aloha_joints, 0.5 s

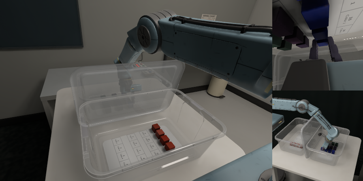R joints -12 81 -13 51 -8 85 -26, 656 84 32, -38 1 -92, -1 -100 -1, 25. Torso joints 595. Base. Camera 100 298 441, 79 -37 -49, -39 -92 6
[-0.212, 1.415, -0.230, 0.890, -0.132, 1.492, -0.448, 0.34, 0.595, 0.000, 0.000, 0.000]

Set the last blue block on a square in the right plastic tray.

[-0.211, 1.421, -0.229, 0.884, -0.132, 1.491, -0.447, 0.52, 0.595, 0.000, 0.000, 0.000]
